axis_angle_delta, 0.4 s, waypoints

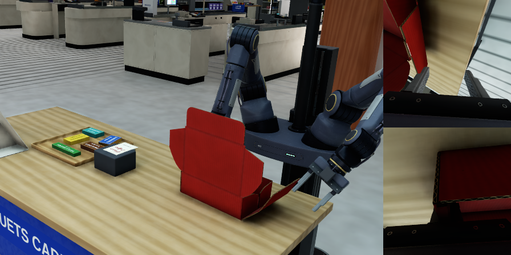R 513 -148 25, 45 -4 -89, 9 100 0, 10. L 553 269 111, 43 -46 -78, 8 88 -47, 70. Base. Camera 1685 635 702, -77 -54 -32, -59 81 5

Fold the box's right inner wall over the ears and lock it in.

right position: 0.1 0.0 -0.5; rotation: -0.01 -0.97 0.24 1.1; gripper: 0.9
left position: -0.2 -2.0 -3.1; rotation: 0.51 -0.77 0.39 0.4
base: 0.0 0.0 0.0
